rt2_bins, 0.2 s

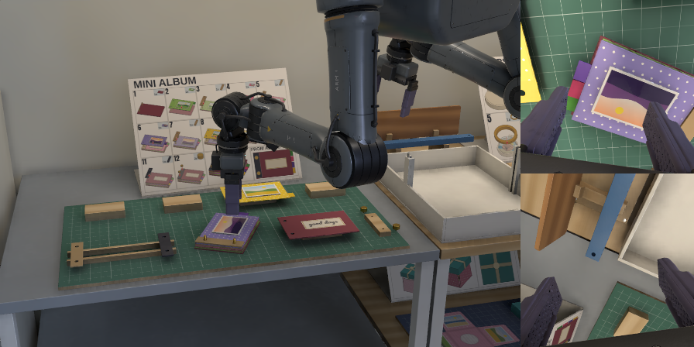R 278 -262 192, 18 0 -98, -98 0 -18, 94. L 328 245 68, 0 1 -100, -68 74 1, 74. Base. Camera -705 1205 702, 65 -66 -37, -71 -70 -1

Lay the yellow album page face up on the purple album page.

0 128 128 128 128 128 128 0 151 90 128 127 129 148 54 128 128 128
